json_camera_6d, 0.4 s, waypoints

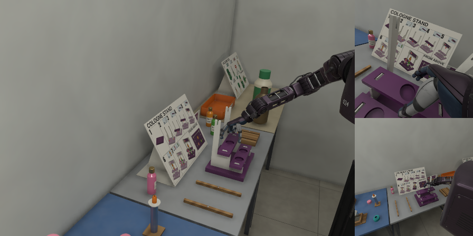R 253 98 1447, -19 98 7, -91 -20 35, 72, tips 13 -3 105, 20 82 105, 6 82 105, -9 35 54, -19 34 48. Base. Camera 816, 4 -91 -42
{"arm": {"position": [0.253, 0.098, 1.447], "rotation": [-0.360, -0.003, -0.933, -0.914, -0.199, 0.353], "gripper": 0.072, "thumb": [0.013, -0.003, 0.105], "index": [0.020, 0.082, 0.105], "middle": [0.006, 0.082, 0.105], "ring": [-0.009, 0.035, 0.054], "little": [-0.019, 0.034, 0.048]}, "base": [0.000, 0.000, 0.000]}

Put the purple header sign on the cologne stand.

{"arm": {"position": [0.287, 0.026, 1.436], "rotation": [-0.483, -0.006, -0.876, -0.853, -0.225, 0.472], "gripper": 0.057, "thumb": [0.013, 0.008, 0.105], "index": [0.019, 0.070, 0.105], "middle": [0.006, 0.070, 0.105], "ring": [-0.009, 0.034, 0.055], "little": [-0.018, 0.033, 0.051]}, "base": [0.000, 0.000, 0.000]}
